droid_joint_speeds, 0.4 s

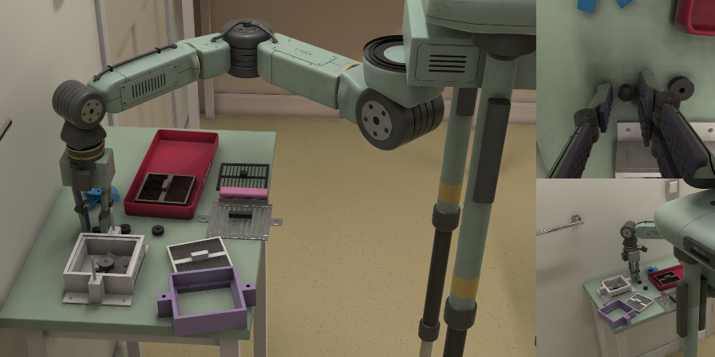R joints 45 90 -89 96 89 -91 -40, 762 25 757, 0 0 -100, -100 -1 0, 24. Torso joints 583. Base. Camera 328 1284 1690, 8 -84 -54, -100 -9 0

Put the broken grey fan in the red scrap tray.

[-0.04, 0.25, 0.23, -0.02, 0.27, -0.20, 0.04, 0.67, -0.007, 0.000, 0.000, 0.000]
